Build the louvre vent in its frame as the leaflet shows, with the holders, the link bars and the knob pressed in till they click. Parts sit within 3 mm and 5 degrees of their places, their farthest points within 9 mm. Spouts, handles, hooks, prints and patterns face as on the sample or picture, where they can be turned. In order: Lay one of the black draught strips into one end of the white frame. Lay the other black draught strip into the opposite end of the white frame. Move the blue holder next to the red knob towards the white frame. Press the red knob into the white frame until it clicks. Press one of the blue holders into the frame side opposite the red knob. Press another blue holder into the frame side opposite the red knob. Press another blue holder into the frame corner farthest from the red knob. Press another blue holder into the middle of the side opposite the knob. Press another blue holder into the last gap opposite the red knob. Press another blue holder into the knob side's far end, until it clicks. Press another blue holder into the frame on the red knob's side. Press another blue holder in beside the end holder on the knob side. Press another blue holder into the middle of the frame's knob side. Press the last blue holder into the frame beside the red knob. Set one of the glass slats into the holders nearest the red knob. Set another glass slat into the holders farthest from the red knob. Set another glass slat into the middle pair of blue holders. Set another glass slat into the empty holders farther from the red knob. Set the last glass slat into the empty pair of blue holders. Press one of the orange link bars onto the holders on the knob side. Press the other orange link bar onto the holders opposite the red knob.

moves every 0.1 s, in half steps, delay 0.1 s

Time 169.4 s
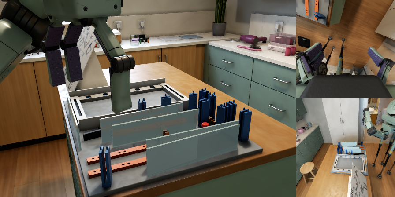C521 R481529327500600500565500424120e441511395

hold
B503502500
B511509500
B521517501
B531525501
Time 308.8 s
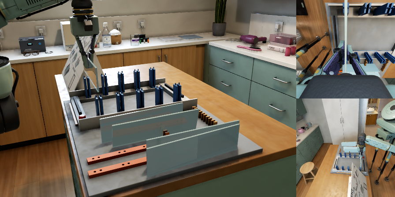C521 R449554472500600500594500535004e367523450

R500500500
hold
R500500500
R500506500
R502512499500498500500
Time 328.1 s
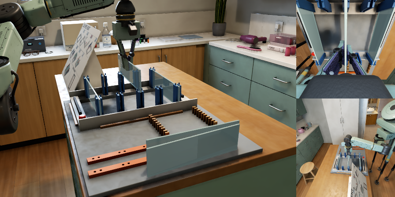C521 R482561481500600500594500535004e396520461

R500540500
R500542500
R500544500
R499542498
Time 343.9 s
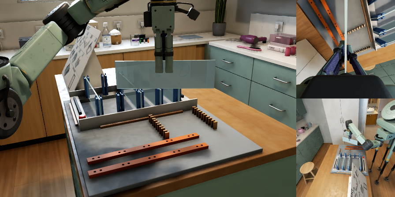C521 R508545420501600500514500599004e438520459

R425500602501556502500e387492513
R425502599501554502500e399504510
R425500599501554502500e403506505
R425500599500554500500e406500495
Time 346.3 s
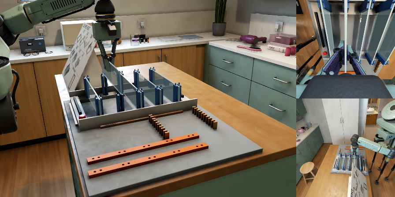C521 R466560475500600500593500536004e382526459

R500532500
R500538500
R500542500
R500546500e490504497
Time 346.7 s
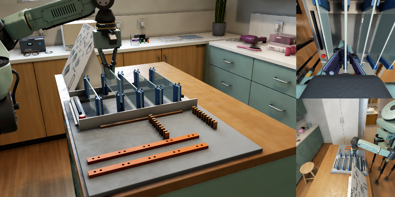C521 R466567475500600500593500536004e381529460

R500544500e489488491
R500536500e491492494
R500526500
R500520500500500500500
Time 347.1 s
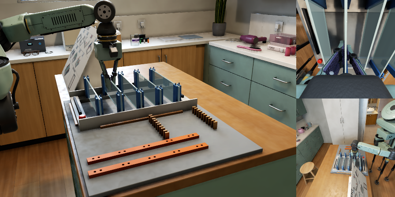C521 R466576475500600500593500536004e379530459

R500514500
R500510500
hold
hold
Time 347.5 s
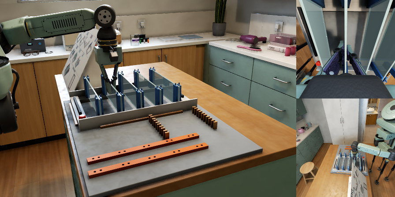C521 R466579475500600500593500536004e378531460

R500498500
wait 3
R500500500500500500510
R500500500500500500508
hold
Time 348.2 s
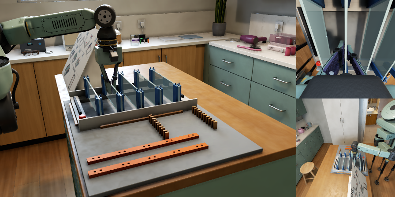C521 R466579475500600500593500536009e378531460

hold
R500492500
R500474500
R500456497500498500514
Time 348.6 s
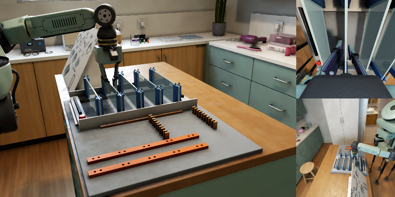C521 R466576475500600500593500536014e379530459

R505442489500494500500
R512438472500486500500
R525446441500468500500
R536462411500452500500
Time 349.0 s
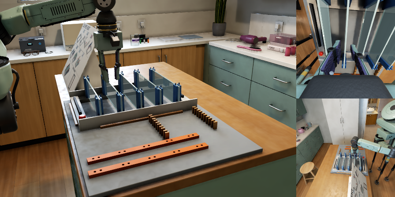C521 R469564469500600500588500548028e381522457

R544478389500442500500e537464496
R548490381498438501500e551492513
R550496379498434501500e565502520
R550500377499434498500e574500519
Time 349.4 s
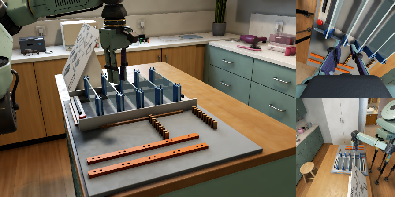C521 R479560444499600500557500582028e392517459

R550500377499434498500e582494513
R549502375497434500500e600502513
R550504379497434500500e609502506
R550512379499434498500e619510502
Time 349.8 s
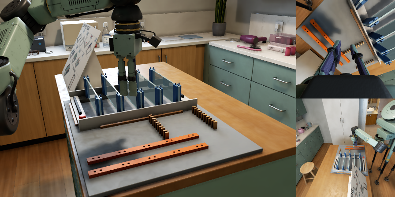C521 R490561417500600500511500599028e413516461

R547528386500438500500e619516495
R542552400497446500500e609526492
R532578421497456500500e590538496
R521590446499470498500e568552503
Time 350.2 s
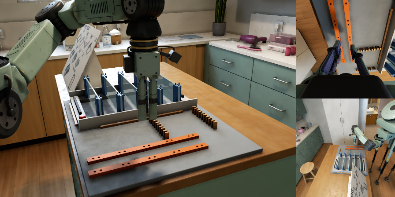C521 R499571395499600500472499596028e437521459

R511586470499484498500e542552507
R506572488499494498500
R503552498499498498500
R500532500
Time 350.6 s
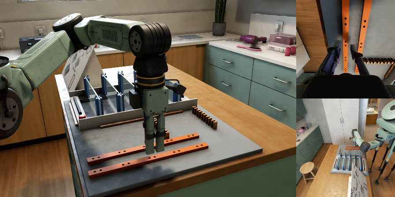C521 R501587391500600500464500593028e443529460

R498514501
hold
hold
hold
R502510499
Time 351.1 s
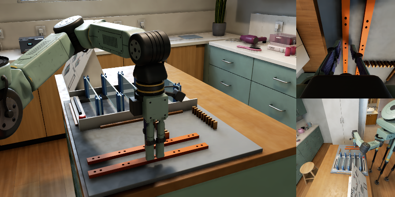C521 R500589391500600500464500593028e443530461

R502518499
R500520500
R500518500
R500512500
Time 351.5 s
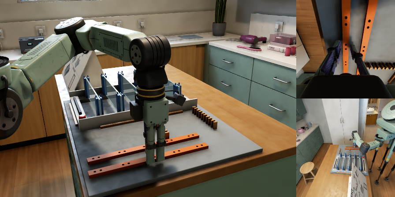C521 R500592391500600500464500593028e443531461

R500504500500500500472
hold
R500500500
hold
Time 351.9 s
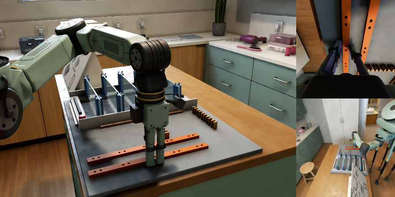C521 R501593391500600500464500593018e443531461

hold
hold
hold
hold
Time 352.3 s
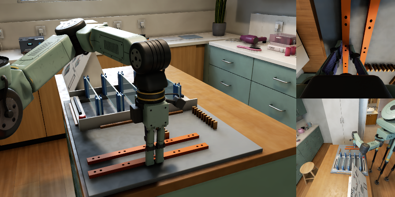C521 R501593391500600500464500593017e443531461

R500498500
R500480500
R498456501
R499426506
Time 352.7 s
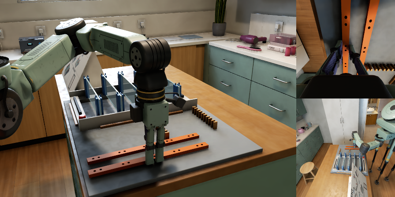C521 R500590391500600500464500593017e443529461

R500402514
R496388532
R492388552e461472500
R491408575e454488508
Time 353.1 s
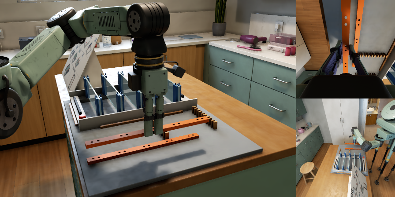C521 R500572395500600500464500593017e438523460

R487432597e444502515
R484458616e436518520
R484482626e427510515
R485498628e425500508
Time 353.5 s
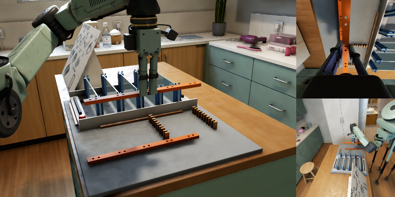C521 R497556418500600499464501593017e422524463

R484504631e431504507
R485512621e440498501
R487520607e453500499
R489528581
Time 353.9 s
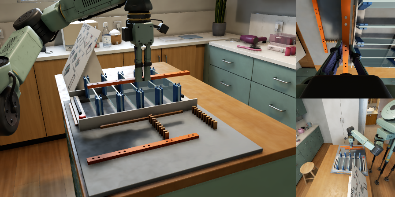C521 R494557445500600499464501593017e409524464

R494538553
R498538528
R500532507
R500518500
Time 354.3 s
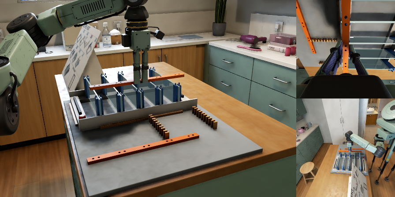C521 R492564455500600500464500593017e406528466

hold
hold
hold
R500504500
R502508499
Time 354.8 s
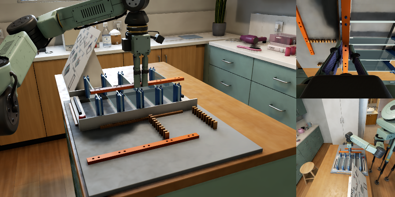C521 R492566455500600500464500593017e406529466

R502510499
R500510500
R500510500
R500510500
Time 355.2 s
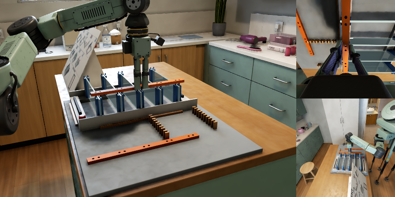C521 R492568455500600500464500593017e406530466

R500512500
R500516500
R500518500
R500524500
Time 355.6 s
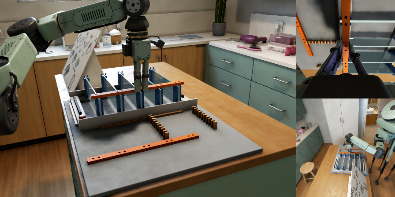C521 R492570455500600500464500593017e406531466

R500530500
R500536500501500502500
hold
R500534500
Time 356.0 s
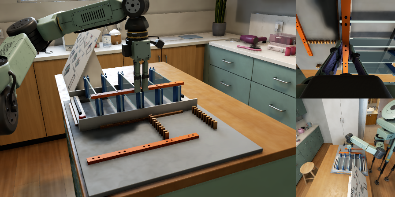C521 R492570455501600501464499593017e406531466

R500524500
R500516500
R500508500
R500504500
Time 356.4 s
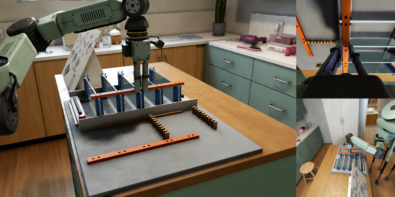C521 R492570455501600501464499593017e405531466

R500502500
hold
hold
R500502500498500501510
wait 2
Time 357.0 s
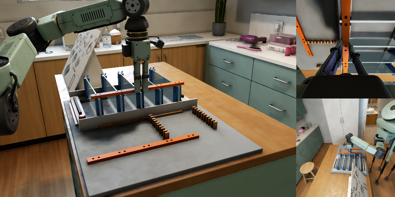C521 R492570455501600501464500593020e405531466

hold
R500490500
R500474497
R501460484500500500504
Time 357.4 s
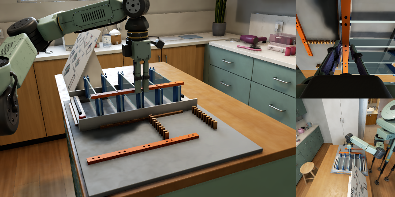C521 R492569455500600500464500593027e406529466

R504458461
R507464429
R510476400
R512490382500500500497
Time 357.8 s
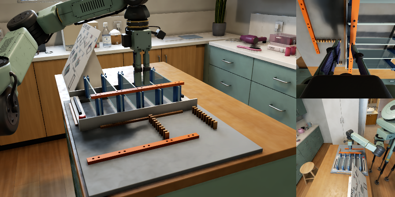C521 R493560443500600501464500593031e410523464

R510502375498498501500
R509520381
R510542393e553496495
R508566411e561538511
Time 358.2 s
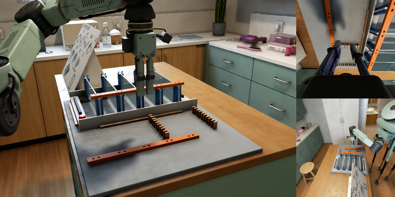C521 R496562417500600501463499593028e421518461

R505586438e553556516
R504594461
R503580480
R500562493
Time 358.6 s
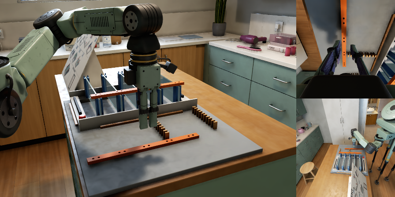C521 R497580405499600500463499593028e429527464

R499546498
R500526500
R501508502
hold
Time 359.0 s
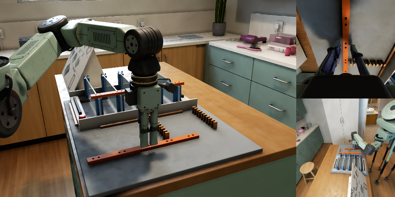C521 R497589404500600500463500593028e430530464

R500500500
hold
hold
R500510500
R500520500
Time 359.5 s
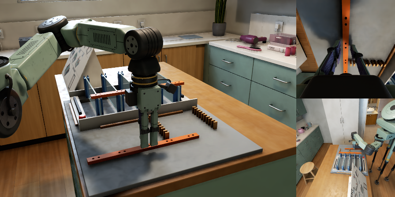C521 R497590404500600500463500593028e430530465

R500522500
R500516500
R500510500
R500504500500500500472
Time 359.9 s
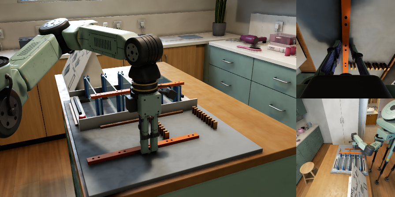C521 R497593404500600500463500593028e430531465

R500502500
hold
hold
hold
